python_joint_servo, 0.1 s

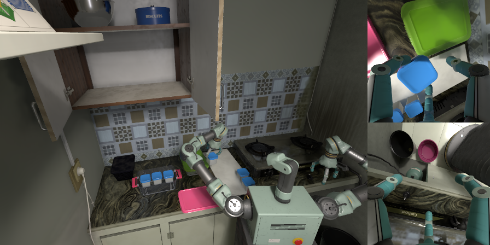R joints 138 77 -108 120 -120 141 81, 325 -401 1014, 0 0 -100, 0 100 0, 118, tips 0 -67 147, 58 34 146, -58 34 146. L joints 124 42 -103 98 -127 122 37, 533 283 1055, 28 23 -93, 84 41 35, 83, tips 0 49 147, 44 -24 147, -43 -24 147. Torso joints 245. Base. Camera -636 398 1864, 90 6 -43, 4 -100 -4
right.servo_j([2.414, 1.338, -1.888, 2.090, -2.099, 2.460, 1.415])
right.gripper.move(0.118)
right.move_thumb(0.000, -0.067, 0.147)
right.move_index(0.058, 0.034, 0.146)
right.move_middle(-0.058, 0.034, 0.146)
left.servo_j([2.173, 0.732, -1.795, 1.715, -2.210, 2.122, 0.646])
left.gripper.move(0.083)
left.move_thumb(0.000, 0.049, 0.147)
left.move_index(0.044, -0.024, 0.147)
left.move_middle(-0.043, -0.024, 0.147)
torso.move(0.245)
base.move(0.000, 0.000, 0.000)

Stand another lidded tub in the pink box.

right.move_thumb(0.000, -0.068, 0.146)
right.move_index(0.058, 0.033, 0.146)
right.move_middle(-0.058, 0.033, 0.146)
left.servo_j([2.250, 0.908, -1.872, 1.782, -2.232, 2.126, 0.482])
left.gripper.move(0.068)
left.move_thumb(0.000, 0.049, 0.146)
left.move_index(0.039, -0.023, 0.147)
left.move_middle(-0.038, -0.023, 0.147)
